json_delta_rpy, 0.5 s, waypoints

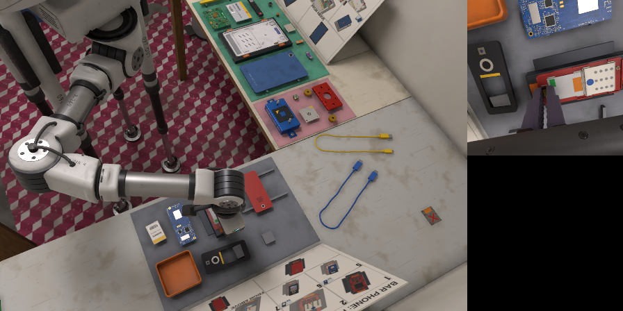R 696 -101 38, -1 0 -100, -91 40 1, 6. Camera 855 -331 910, -27 40 -88, 76 65 6

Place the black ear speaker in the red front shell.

{"arm": {"position": {"x": -0.4, "y": -1.0, "z": -0.5}, "rotation": {"roll": 0.5, "pitch": -0.1, "yaw": 0.0}, "grip": 0.11}}
